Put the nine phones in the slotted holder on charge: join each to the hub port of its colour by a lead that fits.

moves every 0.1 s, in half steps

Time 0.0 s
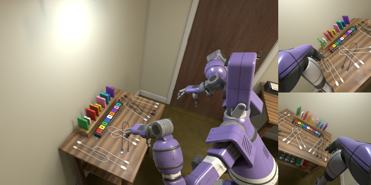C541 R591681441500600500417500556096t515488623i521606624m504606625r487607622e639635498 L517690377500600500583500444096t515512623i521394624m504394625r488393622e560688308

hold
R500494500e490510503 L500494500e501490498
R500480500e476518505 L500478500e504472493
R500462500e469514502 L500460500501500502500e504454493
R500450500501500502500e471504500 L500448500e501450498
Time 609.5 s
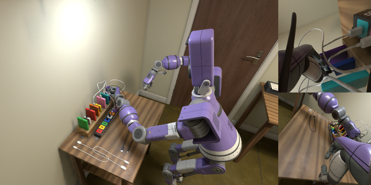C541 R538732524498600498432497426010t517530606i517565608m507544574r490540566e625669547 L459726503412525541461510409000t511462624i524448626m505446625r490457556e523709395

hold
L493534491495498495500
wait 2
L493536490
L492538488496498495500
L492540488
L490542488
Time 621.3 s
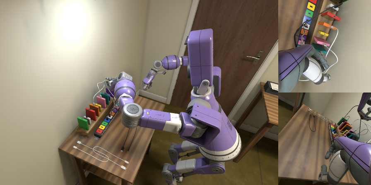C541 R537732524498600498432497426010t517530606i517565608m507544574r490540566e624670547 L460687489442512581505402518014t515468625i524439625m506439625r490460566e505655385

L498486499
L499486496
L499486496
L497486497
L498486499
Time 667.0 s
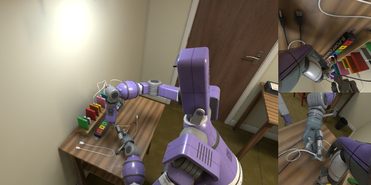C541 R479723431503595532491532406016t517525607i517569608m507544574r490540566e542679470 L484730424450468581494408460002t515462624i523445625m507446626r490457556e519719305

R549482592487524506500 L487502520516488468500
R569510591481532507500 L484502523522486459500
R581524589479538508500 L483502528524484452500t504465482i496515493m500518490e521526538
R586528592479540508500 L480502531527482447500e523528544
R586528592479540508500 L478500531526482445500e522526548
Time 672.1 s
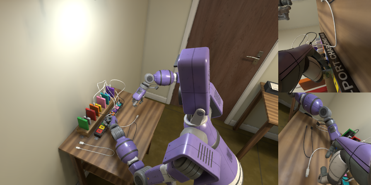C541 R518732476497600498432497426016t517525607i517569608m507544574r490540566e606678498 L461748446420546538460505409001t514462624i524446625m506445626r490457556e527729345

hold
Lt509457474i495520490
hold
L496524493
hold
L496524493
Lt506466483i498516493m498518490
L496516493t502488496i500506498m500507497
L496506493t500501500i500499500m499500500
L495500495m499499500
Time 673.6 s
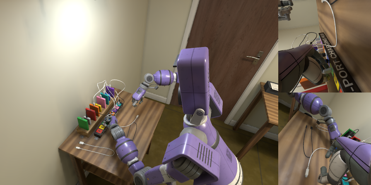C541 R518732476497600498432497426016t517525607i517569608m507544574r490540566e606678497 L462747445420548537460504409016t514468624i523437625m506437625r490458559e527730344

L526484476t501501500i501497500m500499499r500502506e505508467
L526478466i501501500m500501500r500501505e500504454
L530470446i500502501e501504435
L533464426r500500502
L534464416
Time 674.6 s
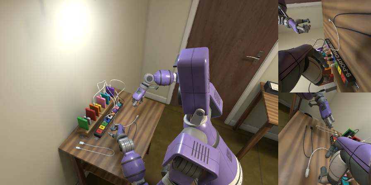C541 R518732476497600498432497426016t517525607i517569608m507544574r490540566e606678498 L475734418420548537460504409016t515469624i523437625m506438625r490460566e532730315

hold
hold
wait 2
Re497484503
Re495472505
R500500500e498466507
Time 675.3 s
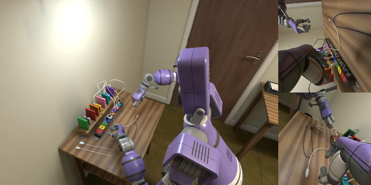C541 R518732476497600498432497426016t517525607i517569608m507544574r490540566e606675498 L474734418420547537460504408016t515469624i523437625m506438625r490460566e532730315

Re495472505
Re497472505
Re495474504 L500498500
Re497474503
Re492478502
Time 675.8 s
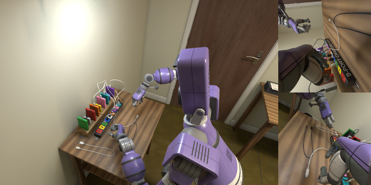C541 R518732476497600498432497426016t517525607i517569608m507544574r490540566e605668499 L474734418420547537460504408016t515469624i523437625m506438625r490460566e532730315

Re492476502
Re492476502
Re492474502
Re494474502
Re490476501
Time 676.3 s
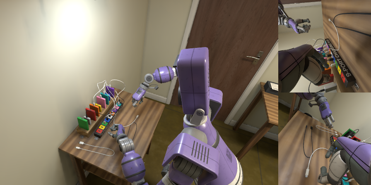C541 R518732476497600498432497426016t517525607i517569608m507544574r490540566e603662500 L474734418420548537460504409016t515469624i523437625m506438625r490460566e532731315

Re490472501
Re488468501
Re488470501
R500500500
hold
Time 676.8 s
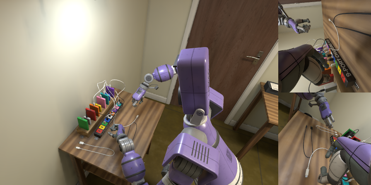C541 R518732476497600498432497426016t517525607i517569608m507544574r490540566e600655499 L474734418420547537460504409016t515469624i523437625m506438625r490460566e532730315

hold
hold
R500506500500512500500t500503500i500496500 L504500501496504509500t500502500i500499500m500499500
R502514501500524500500t500504499i500496499r500500499e520512498 L510502499491510521500
R505522503500538500500t500502500i500498500r499500500e533520499 L516502500486514533500
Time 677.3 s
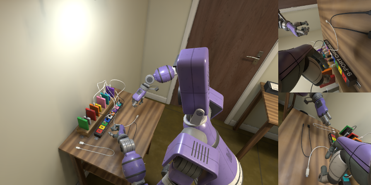C541 R518734476497600498425497434012t517528606i517566607m507544574r490540565e602656500 L476734418418541539456496410018t515470624i523437625m506437625r490460566e531730314

R507526504500550500500t500502499i500497499r499500500e537522498 L518504499484516540500
R507528504500556500500t501507497i501492497m500500498r500501498e536520496 L520502498484518546500
R507530502500558500500t500499500i500499500m499500501r501500500e530522496 L522504496482520549500
R507532502498560501500t500498501e524526495 L522504498481522551500
R505532503498560501500i499504502e520526497 L522504498479522550500
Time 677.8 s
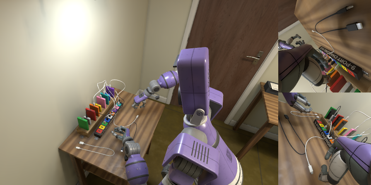C541 R520741477497600499402497478010t517529606i518564607m506544574r490540565e610662499 L481734418414512549450462422019t515471624i523437625m506437625r490460566e531728307

R505532505500562500500r500500501e510528497 L520504498479522552500
R506532507502564499500 L520504497480522553500
R504532507501564502500 L520504497480522553500
R502528506501558502500 L520502497479522552500
R501524504501548502500 L520502497479522552500
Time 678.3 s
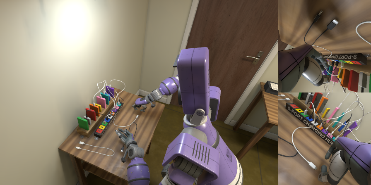C541 R521749478497600501405497530011t517528606i518565608m506544575r490540566e609668499 L487734418426485565462428441019t515471624i523437625m506437625r490460566e528724302

R502518501501538502500 L518502497480522553500
R502510501501522502500 L518502497480524553500
L518502497479522552500
R500500500500502500500 L518500497481520549500
L516500498481518545500
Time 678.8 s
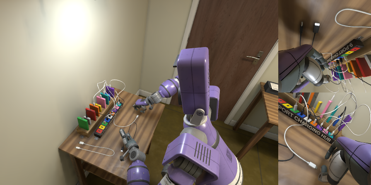C541 R521751479496600501410496543011t517528606i518565608m506544575r490540566e606670499 L492733418451470581491408461019t515471624i523437625m506437625r490460566e523719298

L512498499484516540500
L508500500488514532500
L506500500495508518500
L502500499498504507500
hold
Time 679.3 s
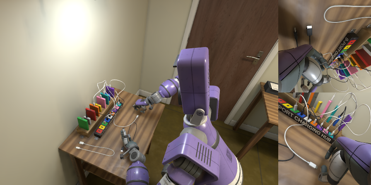C541 R521751479496600501410496543011t517528606i518565608m506544575r490540566e606670499 L494733418464468587507406468019t515471624i523437625m506437625r490460566e521716296

hold
R496514495
R495530489
R494540485501500498500
R492540488
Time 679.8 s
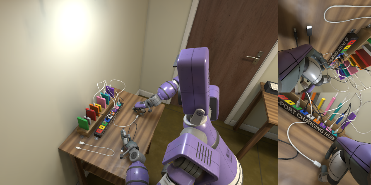C541 R520757476497600502410497543011t517528606i518565608m506544575r490540566e603673499 L494733418464468587506406468019t515471624i523437625m506437625r490460566e520716296

R495534491
R499524496
R499518498
R500516500
R500510500
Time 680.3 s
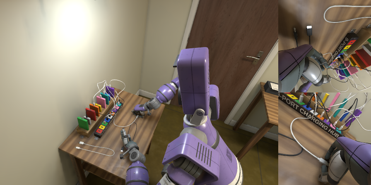C541 R520763476497600502410497543011t517528606i518565608m506544575r490540566e599676498 L494733418464468587506406468019t515471624i523437625m506437625r490460566e520716296

R500504500
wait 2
Rt501505500i501495500
R500504500
R500506500i500495500
Ri500495500
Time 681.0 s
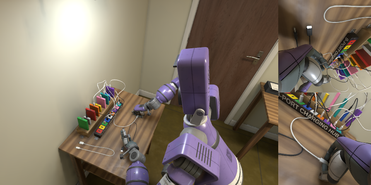C541 R520763476497600502410497543005t518533606i518560607m506544575r490540566e599677498 L494733418464468587506406468019t515471624i523437625m506437625r490460566e520716296

R500508500
Rt500502501i501496501
Rt500499500i500499500
Rt500502499i500497499m500500498r500500498
Rt501505497i501495497m500500497r500500497
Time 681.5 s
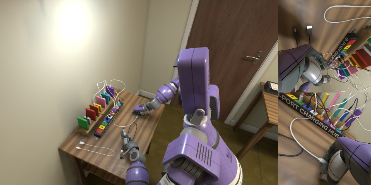C541 R519763476497600502410496543003t517533605i519557607m506544574r490540566e599677498 L494733418464468587506406468019t515471624i523437625m506437625r490460566e521716296

Rt501506497i501495497
Rt501507497i501493497m500500497r500500497
Rt500506498m500500497r500500497
Rm500500497r500500497
Rm500500497r500500497
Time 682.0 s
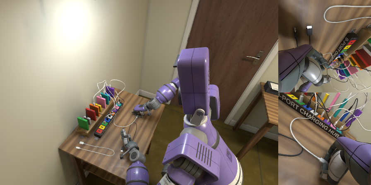C541 R519763476497600502410496543002t518534605i518558607m506544569r490540561e599677498 L494733418464468587506406468019t515471624i523437625m506437625r490460566e520716296

hold
R502498501t501510496i502489495m500500497r500501497
R504484499t501511495i502488494m500500497
R501466498500496500500t501513494i502487493
R496454495500492500500i503487492m500501498r499501499
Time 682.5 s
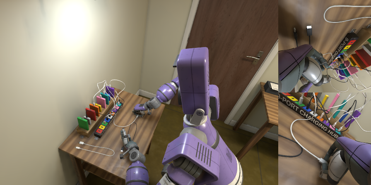C541 R520760475497600502409497542001t518534606i520557608m506544565r490541557e601675498 L494733418464468587506406468019t515471624i523437625m506437625r490460566e520716296

R491442490500484500500m500501498
R483424484500470500500t502513493r500501499
R479426483500456500500
R476446490499446498500
R477468498499440498500e499472502
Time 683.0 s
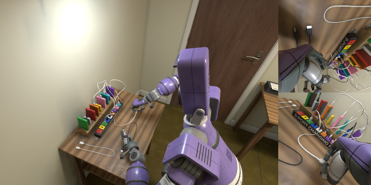C541 R516744472497600501401497514002t518534607i518557608m506545563r490542556e605669499 L494733418464468587506406468019t515471624i523437625m506437625r490460566e520716296

R474482503498436499500
R474488505498436501500
R476492505500438500500
R475490499502440499500
R470490488504438499500
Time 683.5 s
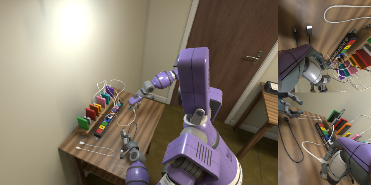C541 R509740473498600500408498461002t518534607i518557608m506545563r490542556e598664500 L494733418464468587506406468019t515471624i523437625m506437625r490460566e521716296

R467490472505438496500
R465490456507438496500
R460486440511440495500e415496486
R456486425515438494500e396490477
R453484415519440493500e394486470
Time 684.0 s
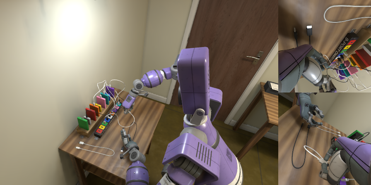C541 R500737461500600507441506419002t518534607i518557608m506545563r490542556e579664497 L494733418464468587506406468019t515471624i523437625m506437625r490460566e521716296

R452486410519442493500e386488457
R451486408519442493500
R451486406521440492500
R453486407519442493500
R454486411519446493500e400490418
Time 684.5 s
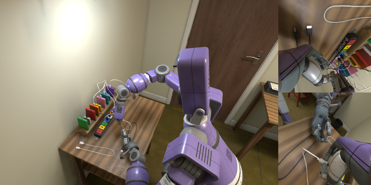C541 R488734439499597524490524403002t518534607i518557608m506545563r490542556e551661482 L494733418464468587506406468019t515471624i523437625m506437625r490460566e521716296

R462488425515454494500e418488421
R471490440513462496500
R481494462508474498500
R491498482504488499500
hold
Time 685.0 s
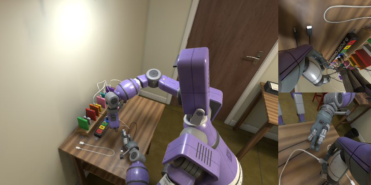C541 R481732426494595532519533407002t518534607i518557608m506545563r490542556e537660468 L494733418464468587506406468019t515471624i523437625m506437625r490460566e521716296

hold
hold
hold
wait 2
L493500504493500506500
L485500506487502514500
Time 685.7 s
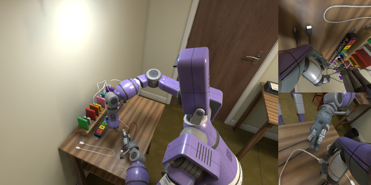C541 R481731426494594532518533407002t518534607i518557608m506545563r490542556e537660468 L494733418464469588508405469019t515471624i523437625m506437625r490460566e520715297

L476498511483504521500
L472498512481504522500
L471496516486502516500
L472494520492500508500e479492522
L472492520497500503500e483496521
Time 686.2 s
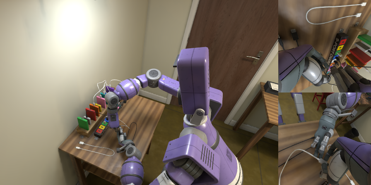C541 R481731426494594532518533407002t518534607i518557608m506545563r490542556e537660468 L487733422470475592521404481019t515471624i523437625m506437625r490460566e512711301

L476490519t500498500i500503500m500502500
L486494510t500495500i500505500m500504500
L495496505i500505500m500504500
Lt500496500i500505500m500504500
Lt500496500i500505500m500504500
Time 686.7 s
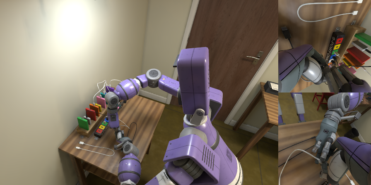C541 R481731426494594532518533407002t518534607i518557608m506545563r490542556e537660468 L484731424471475592521404481010t515467624i523442626m506441625r490460566e510711304

Lt500501500i500505500m500504500
Li500506500m500505500
Lm500505500
Li500501499m500505500
Lt501491498i499505498m500502499r500500499
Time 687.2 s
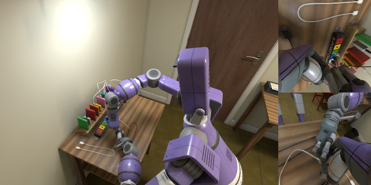C541 R481731426494594532518533407002t518534607i519557608m506545563r490542556e537660468 L484731424470475592521404481005t515468624i524447626m506448625r490460566e510711304

Lt502481494i498509496m499505496r500500497
Lt503475491i497513495m499508495
Lm499509494r500500497
Lt503477491i496513495m499509495r500500497
Lt503477491m499510495
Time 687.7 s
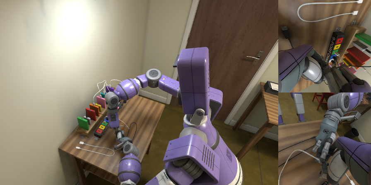C541 R481731426494594532518533407002t518534607i519557608m506545563r490542556e537660468 L484731424470475592521404481001t515464624i525448626m506448624r490460562e510711304

Li495513495r500500497
hold
Lt503476490i496514494r500499497
hold
hold
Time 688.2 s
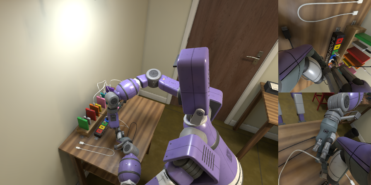C541 R481731426494594532518533407002t518534607i519557608m506545563r490542556e537660468 L484731424470475592521404481001t515464624i524448626m506448625r490459558e510711304

Li496514494r500499498
Rt500507496i501493496
Rt501500500i500499500
Rt500499500i500501500
Rt500498500i500502500
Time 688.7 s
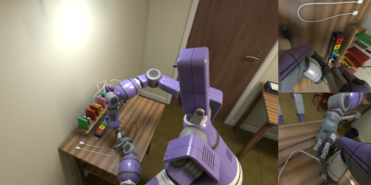C541 R481731426494594532518533407003t519533607i518558608m506545563r490542556e537660468 L484731424470475592521404481001t514464624i524448626m506448625r490458556e510711304

Rt500497500i500503500
Rt500497501i500503500
Rt499493500i499510500m500499504r500499504
Rt499496499i499510499m500498507r500498506
Rt499498499i499506499m500498508r500498506
